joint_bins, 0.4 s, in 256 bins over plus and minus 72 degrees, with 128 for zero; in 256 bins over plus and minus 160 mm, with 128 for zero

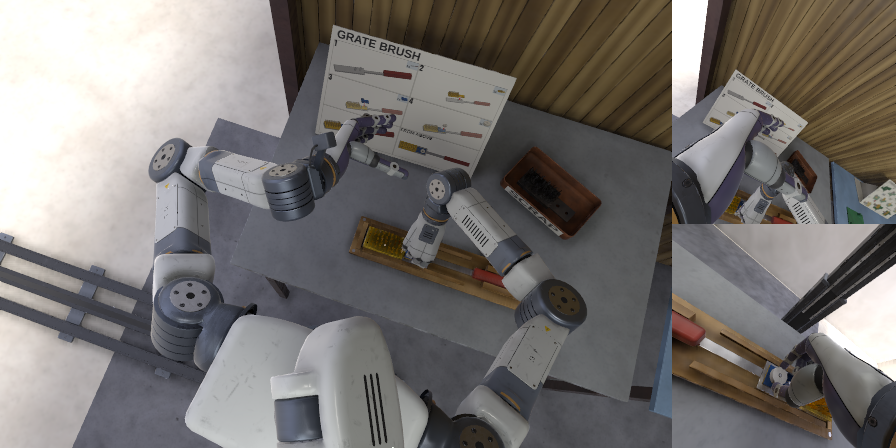R joints 61 19 -87 75 94 -99 -127, 432 -83 51, 0 0 -100, -100 -7 0, 12, tips 15 28 124, 15 67 125, 6 44 73, -10 40 64, -21 39 58. L joints 53 37 -38 144 34 -94 139, 477 62 451, 44 -83 -35, -80 -54 27, 96, tips 15 12 123, 21 -106 124, 4 -106 125, -13 -107 122, -28 -104 102. Torso joints 838. Base. Camera 104 0 1300, 23 10 -97, 44 -90 1

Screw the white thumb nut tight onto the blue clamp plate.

117 149 141 145 134 166 190 0 128 130 128 128 126 128 128 128 126 128 128 126 128 128 127 128 128 128 128 128 128 128 255 128 128 128 128 128 128 128 128 128 128 128 128 128 128 128 128 128 128 128
